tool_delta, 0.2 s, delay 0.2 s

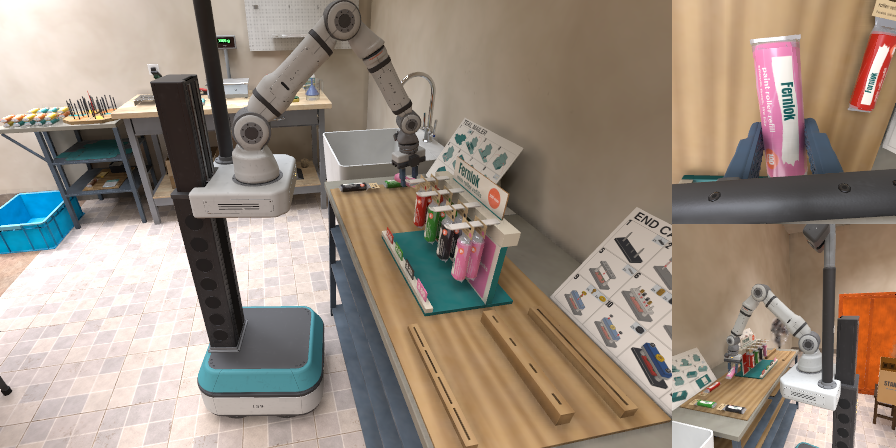R 262 544 1228, 11 99 6, 92 -12 38, 36. Base. Camera 1491, 0 51 86, 100 1 0

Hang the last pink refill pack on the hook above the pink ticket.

R452447435486482473497 B500500500
